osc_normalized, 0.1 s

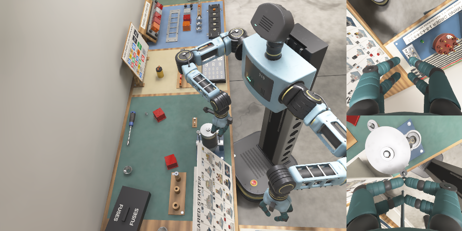R 334 49 990, -2 0 -100, -87 -50 2, 0, tips 19 -8 109, 19 8 109, -19 6 108, -19 -6 108. L 385 494 1086, 4 14 -99, -46 88 10, 15, tips 19 16 131, 19 -16 131, -19 -15 131, -19 15 131. Base. Camera 696 677 2124, -14 -59 -80, -89 42 -16

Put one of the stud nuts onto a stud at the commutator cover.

[0.000, 0.000, 0.000, 0.000, 0.000, 0.000, 1.00, 0.000, 0.000, 0.000, 0.000, 0.000, 0.000, 0.000, 0.000, 0.000, 0.000, 0.000, 0.000, 0.000, 0.000, 0.000, 0.000, 0.000, 0.000, 0.73, 0.000, 0.000, 0.000, 0.000, 0.000, 0.000, 0.000, 0.000, 0.000, 0.000, 0.000, 0.000, 0.000, 0.000, 0.000]
